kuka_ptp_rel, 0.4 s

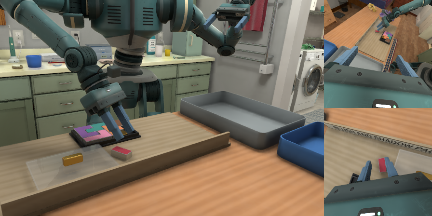R joints 95 30 -125 86 -84 22 3, 577 -81 78, 37 46 -80, 78 -63 0, 38. L joints -27 55 64 137 -62 81 -23, 299 294 331, 50 -69 -53, -80 -60 2, 110. Torso joints 430. Base. Camera 1179 -150 355, -91 25 -33, 25 97 5

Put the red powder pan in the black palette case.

R: PTP_REL {A1 -1.48, A2 -1.33, A3 -0.05, A4 -2.13, A5 -3.68, A6 -0.62, A7 5.42}
L: PTP_REL {A1 -0.32, A2 -0.67, A3 -0.40, A4 0.21, A5 -0.49, A6 -0.09, A7 -0.59}
SET_torso({t1 4.2})
